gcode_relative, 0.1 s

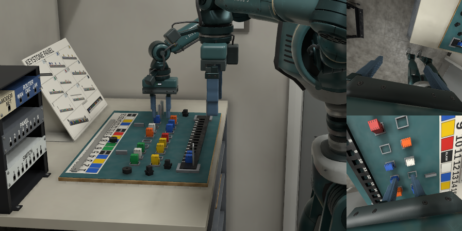R 515 -368 945, 0 1 -100, 100 0 0, 35. L 292 297 1181, 0 0 -100, 0 -100 0, 110. Base. Camera 216 1381 1487, 14 -95 -30, -99 -14 -2

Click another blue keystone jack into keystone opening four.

T1 G91 G1 X6.9 Y-14.9 Z-0.6 A-0.2 B-0.1 C0.2 S35.4
